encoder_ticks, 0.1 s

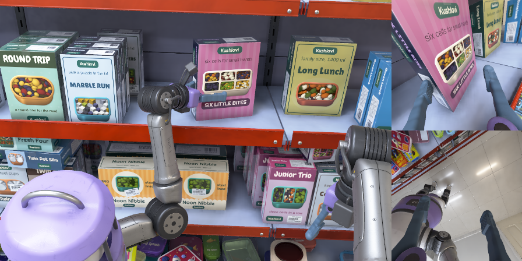R joints 163 29 -134 76 -34 109 -148, 409 -260 1440, 0 0 -100, 0 -100 0, 100. L joints 86 -14 13 95 158 97 -13, 605 278 1520, 98 11 -19, 11 -99 0, 100. Torso joints 314. Camera -137 -431 1944, 62 63 -47, 72 -69 3
3902,2376,523,2915,1660,3287,360,100,3028,1886,2194,3132,3848,3156,1895,100,314

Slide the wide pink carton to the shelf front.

3900,2378,522,2916,1659,3284,360,100,3036,1879,2205,3121,3868,3172,1885,100,314
